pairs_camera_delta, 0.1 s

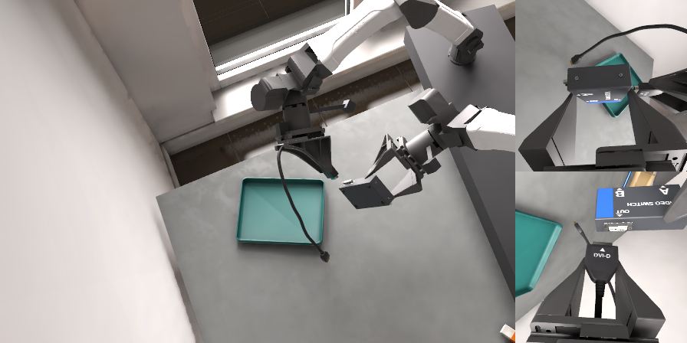R 149 -9 1225, 18 98 1, 27 -4 -96, 38. L 257 31 1170, -72 56 40, -66 -73 -19, 64. Camera 1282, -13 -44 -89

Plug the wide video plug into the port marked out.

R: position x=+0 y=+0 z=+0 grip=-10 | L: position x=+0 y=+0 z=+0 rotation rx=+0.0 ry=-0.1 rz=+0.0 grip=-10
